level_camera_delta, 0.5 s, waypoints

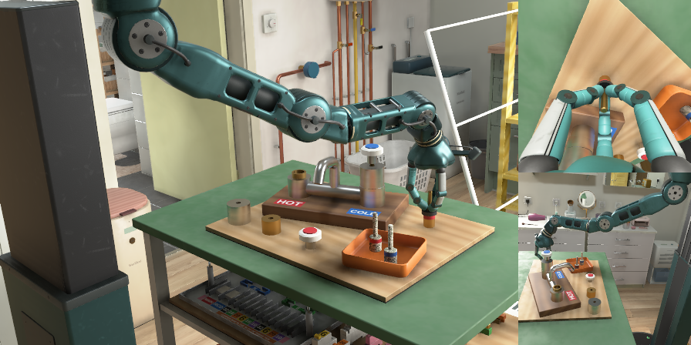R 347 562 1363, 0 100 0, -68 0 -73, 4, tips 0 -11 152, 9 5 152, -9 5 152. Base. Camera 631, -2 32 95, 100 6 0

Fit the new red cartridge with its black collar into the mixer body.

R493377515500489500496t500508496i490494494m510494494 B500500500
